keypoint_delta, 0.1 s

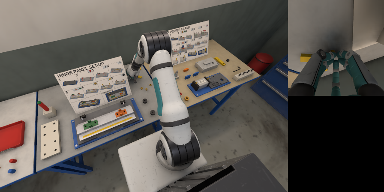R -108 791 747, -28 91 30, -64 -41 65, 12, tips 0 -13 145, 14 -4 147, 8 11 147, -9 12 147, -14 -4 147. Base. Head -23 55. Camera 818, 0 82 57, 100 0 0

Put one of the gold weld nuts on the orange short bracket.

R513503482505503494495497504t500490505i500500500m500500500r500500500l500500500 B500500500
